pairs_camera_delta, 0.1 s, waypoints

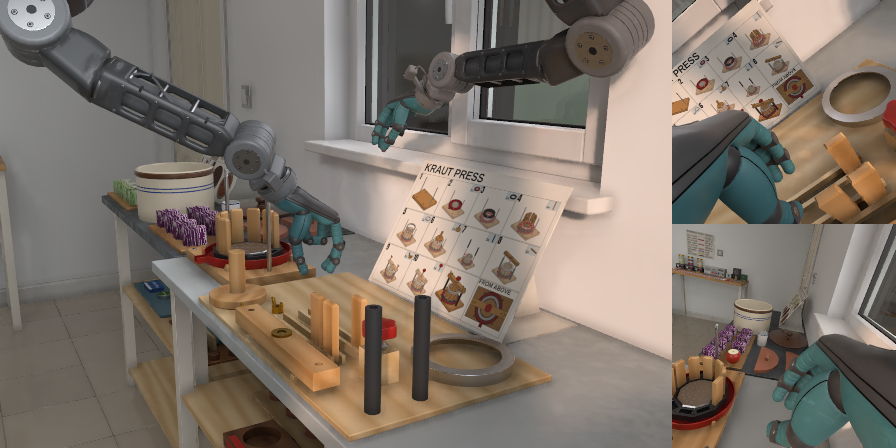R 99 -175 1448, -45 86 25, -28 -40 87, 20, tips 15 29 124, 23 64 125, 6 64 126, -10 40 66. L -33 68 1111, -1 97 24, -88 10 -45, 28, tips 15 -25 124, 24 -68 126, 6 -68 125, -10 -40 66. Base. Camera 466, 0 -97 -22

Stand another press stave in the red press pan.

R: position x=+0 y=+0 z=+0 rotation rx=+0.1 ry=+0.1 rz=-0.2 grip=+1 thumb thumb_x=+0 thumb_y=+0 thumb_z=+0 index index_x=+0 index_y=-1 index_z=+0 middle middle_x=+0 middle_y=+0 middle_z=+0 ring ring_x=+0 ring_y=+0 ring_z=+0 | L: position x=+2 y=+20 z=-26 rotation rx=+0.0 ry=-0.6 rz=-0.2 grip=+1 thumb thumb_x=+0 thumb_y=+0 thumb_z=+0 index index_x=+0 index_y=+0 index_z=+0 middle middle_x=+0 middle_y=+0 middle_z=-1 ring ring_x=+0 ring_y=+0 ring_z=-1 | base forward=+0 left=+0 turn_left=+0.0
